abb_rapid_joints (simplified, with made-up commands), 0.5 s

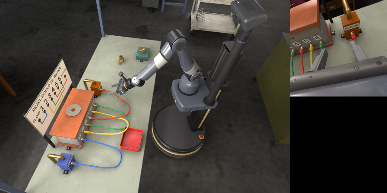R joints -12 37 96 -102 24 -59, 647 31 988, 79 -25 -56, -30 -95 0, 62. Torso joints 503. Base. Camera 587 869 1975, -13 -60 -79, -99 16 4
MoveAbsJ [-11.7,37.0,96.2,-101.8,24.3,-59.3], v10, fine, tool0;
g_MoveTo 62.1;
Set_torso [502.7];
Set_base [0.0,0.0,0.0];

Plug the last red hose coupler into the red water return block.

MoveAbsJ [-14.4,34.8,97.0,-96.2,26.0,-63.5], v50, fine, tool0;
g_MoveTo 70.9;
Set_base [0.1,-0.1,0.0];
